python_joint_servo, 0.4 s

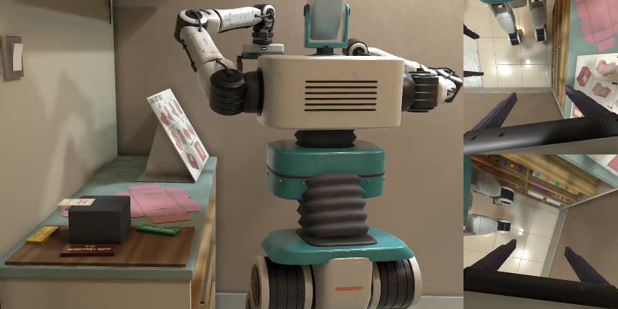R joints 87 43 -63 134 -86 104 -1, 345 -133 161, 20 9 -97, 98 0 21, 128. L joints 122 18 -100 75 -61 98 -123, 484 80 265, 0 0 -100, 0 100 0, 128. Torso joints 288. Base. Camera -1232 397 412, 97 -13 -19, -13 -99 1
right.servo_j([1.520, 0.749, -1.101, 2.339, -1.504, 1.817, -0.010])
right.gripper.move(0.128)
left.servo_j([2.133, 0.309, -1.745, 1.305, -1.057, 1.719, -2.154])
left.gripper.move(0.128)
torso.move(0.288)
base.move(0.000, 0.000, 0.000)

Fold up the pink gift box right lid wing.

right.servo_j([1.521, 0.747, -1.102, 2.339, -1.505, 1.818, -0.008])
left.servo_j([2.133, 0.311, -1.744, 1.307, -1.057, 1.717, -2.154])
base.move(0.000, 0.000, 0.064)
